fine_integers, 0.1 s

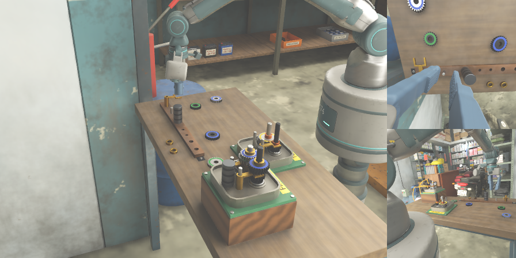R 719 -66 917, 0 1 -100, 10 100 1, 26. Base. Camera 846 1301 1567, -11 -85 -51, -99 13 0
71900,-6598,91696,1550,31369,197,2592,0,0,0

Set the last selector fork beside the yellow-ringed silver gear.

75149,-11636,90637,1421,31315,74,2592,20,6,0
